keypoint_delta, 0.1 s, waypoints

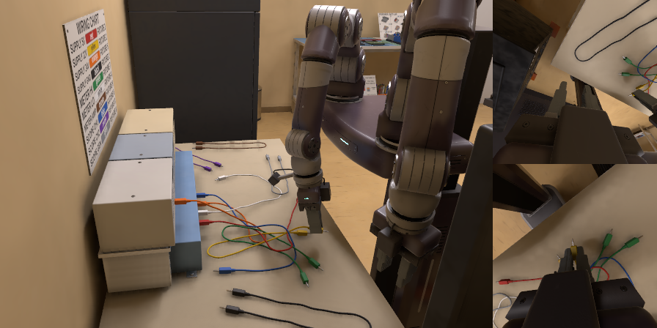R 181 551 810, 21 98 -4, -25 1 -97, 11. L 266 458 539, 7 98 19, -55 -12 82, 32. Base. Camera 1415, 1 43 90, 100 -1 0

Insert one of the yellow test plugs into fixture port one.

R479465494487502486479504513 L501500500499500500498500500 B500500500
